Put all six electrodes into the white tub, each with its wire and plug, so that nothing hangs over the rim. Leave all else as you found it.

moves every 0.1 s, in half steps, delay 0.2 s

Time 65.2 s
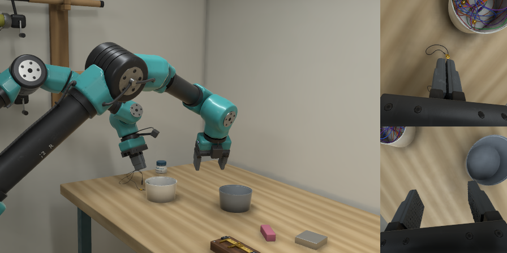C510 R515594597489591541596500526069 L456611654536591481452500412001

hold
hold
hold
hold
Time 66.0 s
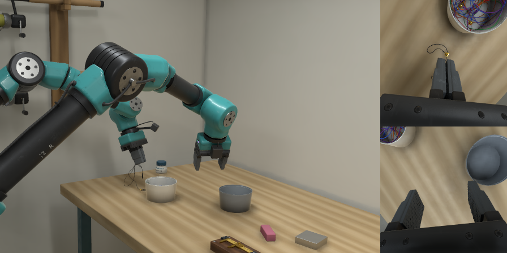C510 R515594597489591541596500526069 L456609654535591480452500412001

hold
hold
hold
L501486498500498500500
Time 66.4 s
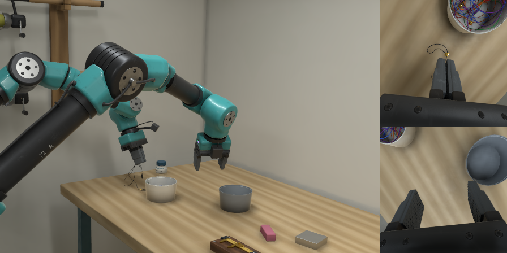C510 R515594597489591541596500526069 L456609654535591480452500412001

L503466497500494500500
L506438496501488503500
L508418495500484504500
L509404493500482504500
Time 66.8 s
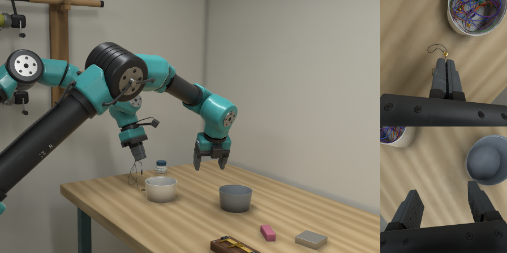C510 R515594597489591541596500526069 L456602653536592482457500410001

L509400493500480504500
L511396493500480504500
L511398493500480504500
L509400493500480504500
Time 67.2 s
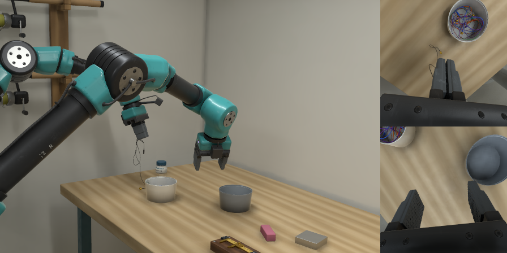C510 R515594597489591541596500526069 L458579652535593488470499404001

L511398493501480503500
L516408487500478504500
L524422477500478504500
L534440468500478504500
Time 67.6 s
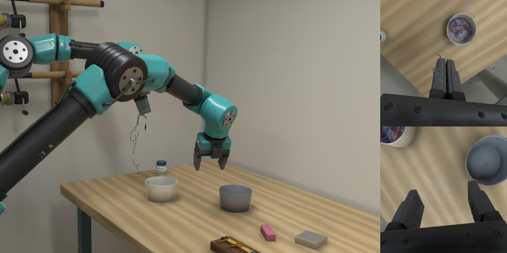C510 R514594597489591541596500526069 L461558650533594494486499401001

L539460464500478504500
L543478459500480504500
L541488460500482504500
L537496465499484502500
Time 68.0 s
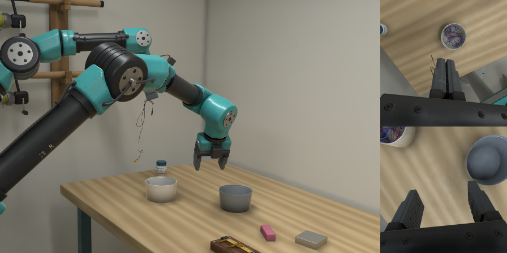C510 R515594597489591541596500526069 L469547642531595500503499400001

L534498468499486502500
L530500473501488503500
L524500477501490503500
L518498481499492502500
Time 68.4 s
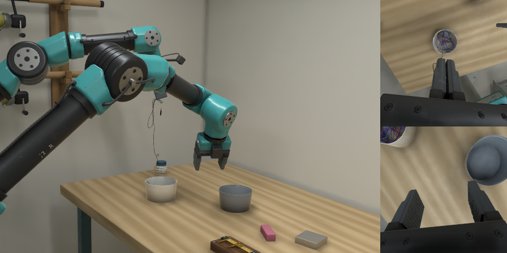C510 R515594597489591541596500526069 L477547635528596504514500401001

L514498486500494500500
L510498491500496500500
L507500494
hold
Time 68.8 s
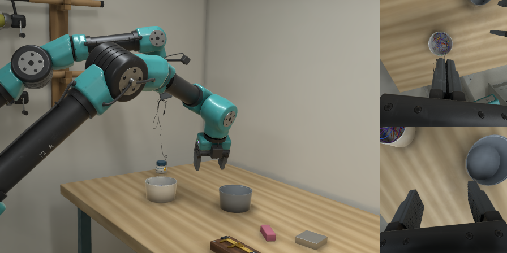C510 R515594597489591541596500526069 L480546632527596505519500402001

hold
hold
hold
hold
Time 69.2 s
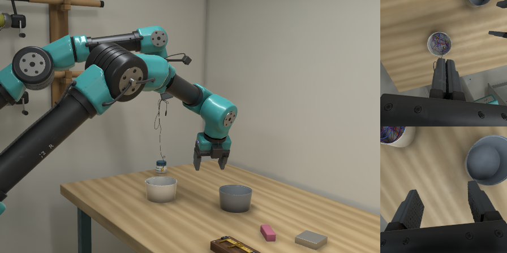C510 R515594597489591541596500526069 L480546631527596505519500402001

hold
hold
hold
hold
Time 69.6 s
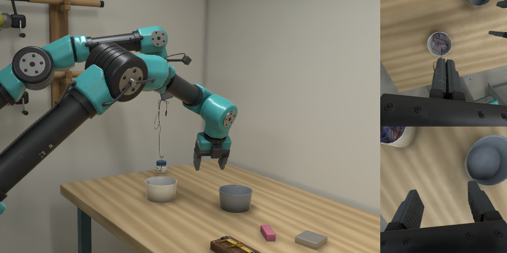C510 R515594597489591541596500526069 L480546631527596505519500402001

hold
hold
hold
hold
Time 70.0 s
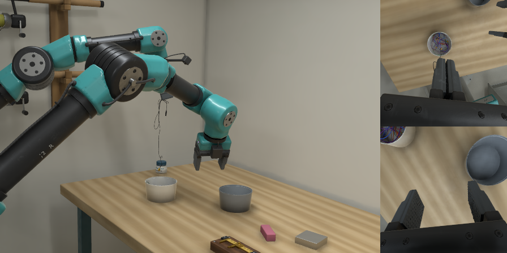C510 R515594597489591541596500526069 L480546631527596505519500402001

hold
hold
hold
hold
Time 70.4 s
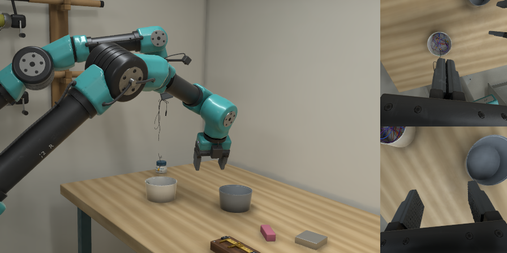C510 R515594597489591541596500526069 L480546631527596505519500402001

hold
hold
L500508500501500498500
L498518499501500496500
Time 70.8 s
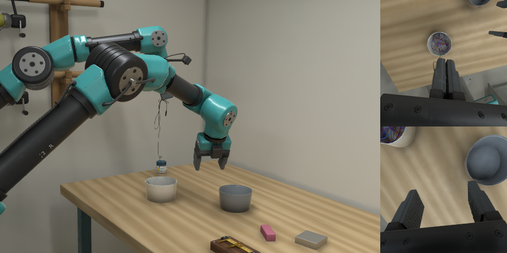C510 R515594597489591541596500526069 L480546631527596505519500402001

L496532500502500494500
L493544502501500492500
L491548501502500488500
L490552503503502486500
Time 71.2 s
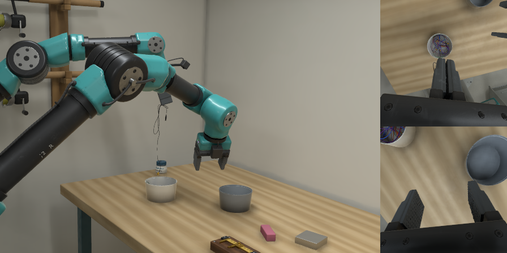C510 R515594597489591541596500526069 L480552631530595506519500402001

L492552505503504486500
L491554507501506485500
L493552508501506485500
L498552512503508486500
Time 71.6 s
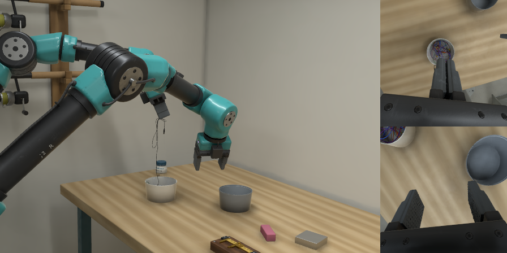C510 R515594597489591541596500526069 L477565632541591507516500401001

L504550517503512486500
L513548518501518485500
L523548513501520487500
L528544504501518487500
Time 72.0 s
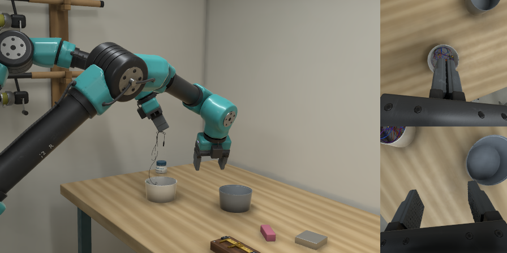C510 R515594597489591541596500526069 L478576635551586503507500400001

L529544492501518487500
L525546486500520489500
L520548476499522491500
L513546473498522493500
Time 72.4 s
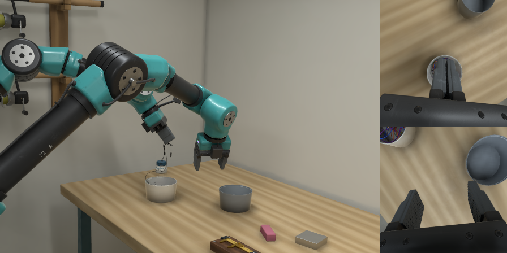C510 R515594597489591541596500526069 L484586634559581495492500400001

L505546470500522496500
L501550470501524498500
L494548472500526500500
L487552478499526502500
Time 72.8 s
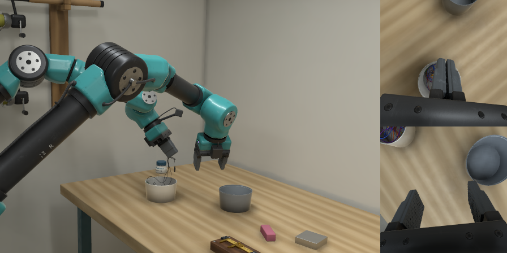C510 R515594597489591541596500526069 L486596628560579486477500403001

L485552484499526502500
L485554490500528504500
L487556499507526511500
L488556508509522516500
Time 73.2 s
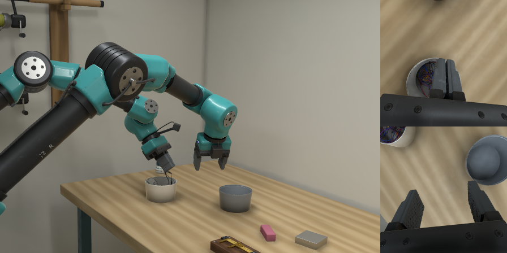C510 R515594597489591541596500526069 L483607624555579475458500409001

L489550511512518519500
L491542514512512519500
L495530509510508514500
L497518507507504509500
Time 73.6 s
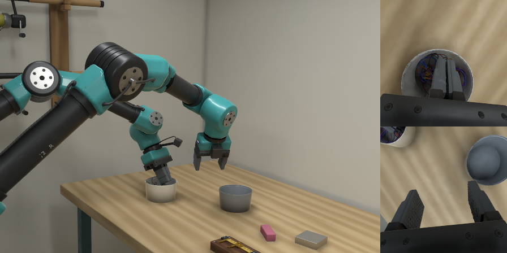C510 R514594597489591541596500526069 L481618626541587473444500417001

L499508502504502506500
hold
L500500500
hold
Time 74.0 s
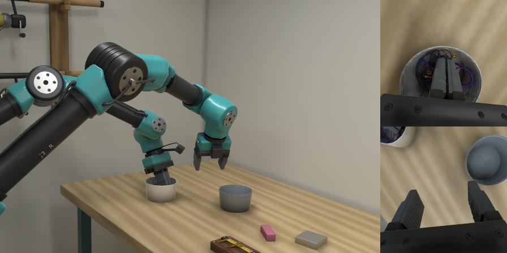C510 R515594597489591541596500526069 L480622627534591475442500419001

hold
hold
hold
L500500500500500500511
hold
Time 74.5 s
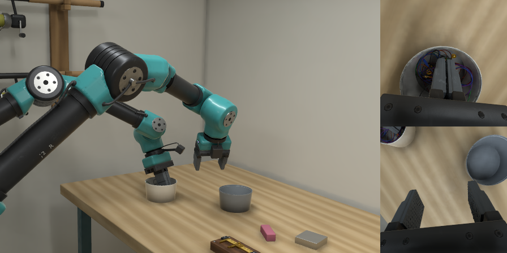C510 R515594597489591541596500526069 L480622627534591475442500419001

hold
hold
hold
hold
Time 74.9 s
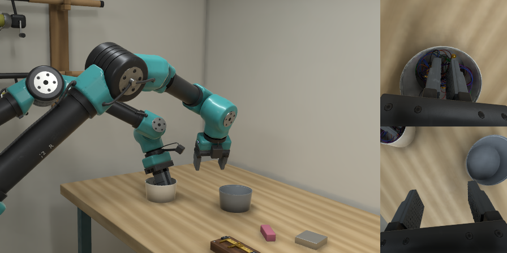C510 R515594597489591541596500526069 L480622627534591475442500419012

L500486500
L499466502500500500540
L494440504500498500540
L483424506500492500540
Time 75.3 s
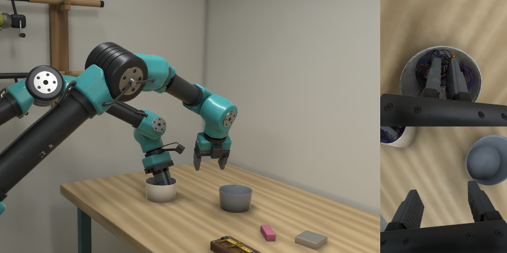C510 R515594597489591541596500526069 L480620627534591475442500419012

L458426514500480500540
L433442524500466500536
L418460531500458500500
L409470532498456499500
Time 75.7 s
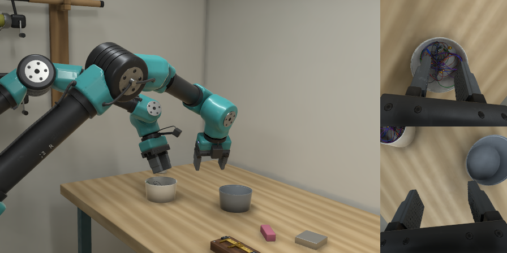C510 R515594597489591541596500526069 L473605630537591480451500413048

L409474532500456500500
L409474532499456502500
L418476529499460502500
L430480527500466500500
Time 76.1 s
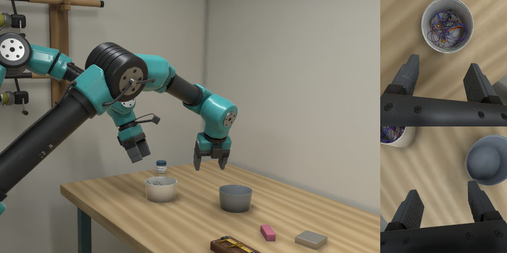C510 R515594597489591541596500526069 L456599636542590491479500402070

L451486518500476500500
L470494512500486500500
L487498506
L497498501
